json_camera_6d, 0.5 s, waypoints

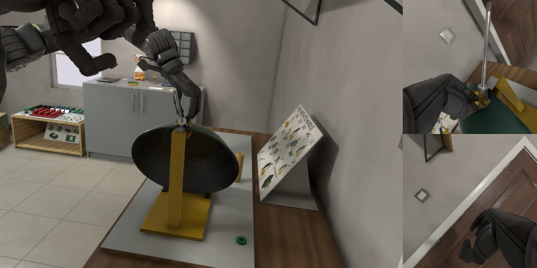R -63 -65 258, 57 80 18, 81 -51 -30, 11, tips 14 23 91, 14 56 92, 5 36 62, -8 34 55, -17 33 50. L -43 -44 789, -8 94 33, -91 -21 37, 1, tips 12 -32 104, 18 -49 106, 3 -43 104, -11 -41 102, -23 -42 92. Base. Camera 538, 8 -94 -33
{"right": {"position": [-0.063, -0.065, 0.258], "rotation": [0.148, -0.314, 0.938, 0.810, -0.506, -0.297], "gripper": 0.011, "thumb": [0.014, 0.023, 0.091], "index": [0.014, 0.056, 0.092], "middle": [0.005, 0.036, 0.062], "ring": [-0.008, 0.034, 0.055], "little": [-0.017, 0.033, 0.050]}, "left": {"position": [-0.043, -0.044, 0.789], "rotation": [-0.416, 0.269, -0.869, -0.906, -0.206, 0.370], "gripper": 0.001, "thumb": [0.012, -0.032, 0.104], "index": [0.018, -0.049, 0.106], "middle": [0.003, -0.043, 0.104], "ring": [-0.011, -0.041, 0.102], "little": [-0.023, -0.042, 0.092]}, "base": [0.000, 0.000, 0.000]}

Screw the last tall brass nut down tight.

{"right": {"position": [-0.063, -0.065, 0.257], "rotation": [0.148, -0.315, 0.938, 0.809, -0.507, -0.297], "gripper": 0.011, "thumb": [0.014, 0.023, 0.091], "index": [0.015, 0.055, 0.092], "middle": [0.005, 0.036, 0.062], "ring": [-0.008, 0.034, 0.055], "little": [-0.018, 0.033, 0.050]}, "left": {"position": [-0.043, -0.044, 0.789], "rotation": [-0.416, 0.270, -0.869, -0.906, -0.206, 0.369], "gripper": 0.000, "thumb": [0.015, -0.036, 0.103], "index": [0.017, -0.041, 0.104], "middle": [0.003, -0.044, 0.104], "ring": [-0.011, -0.041, 0.102], "little": [-0.023, -0.043, 0.092]}, "base": [0.000, 0.000, 0.000]}
